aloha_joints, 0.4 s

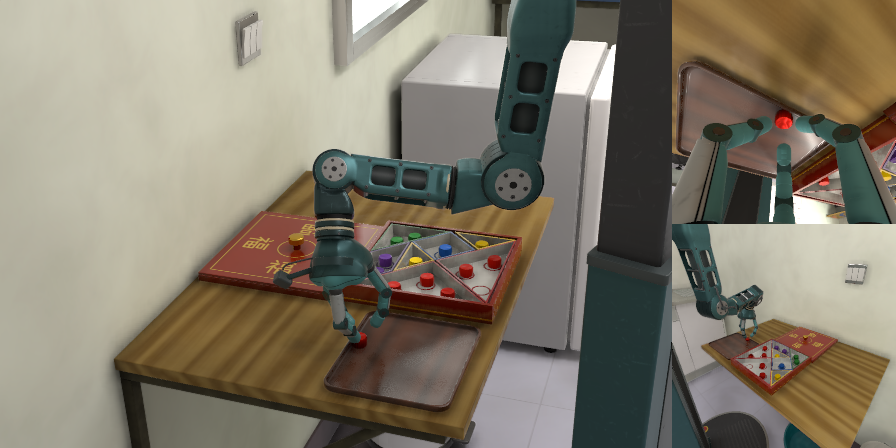R joints -33 -1 99 35 -97 113, 268 186 43, -15 -17 -97, 33 -94 11, 34, tips 0 -25 152, 21 12 152, -22 13 152. Torso joints 804. Base. Camera -495 1176 820, 57 -70 -43, -79 -61 -4
[-0.573, -0.019, 1.720, 0.617, -1.694, 1.973, 0.23, 0.000, -0.025, 0.152, 0.021, 0.012, 0.152, -0.022, 0.013, 0.152, 0.804, 0.000, 0.000, 0.000]

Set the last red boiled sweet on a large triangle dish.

[-0.577, -0.018, 1.705, 0.614, -1.679, 1.970, 0.23, 0.000, -0.025, 0.152, 0.022, 0.013, 0.153, -0.022, 0.013, 0.152, 0.804, 0.000, 0.000, 0.000]
